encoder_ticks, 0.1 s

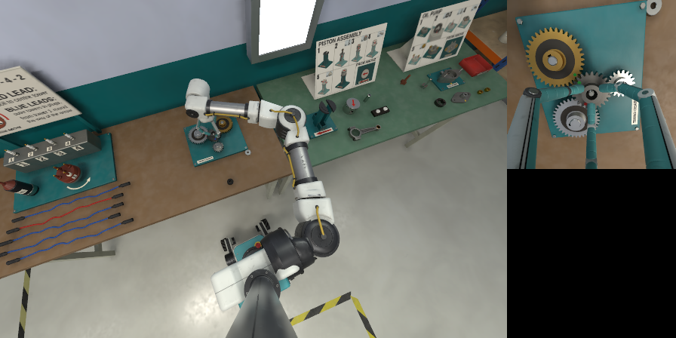R joints 99 22 -91 80 93 -90 -80, 690 -68 75, -1 0 -100, -75 66 1, 29, tips 0 -21 198, 18 11 199, -18 10 199. Torso joints 281. Base. Camera 114 -29 959, 32 -15 -93, -43 -90 0
3169,2298,1007,2963,3105,1019,1134,29,0,-21,198,18,11,199,-18,10,199,281,0,0,2048

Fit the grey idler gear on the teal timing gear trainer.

3158,2300,1003,2966,3095,1030,1136,14,0,0,192,-11,-6,186,10,-6,186,281,0,0,2048
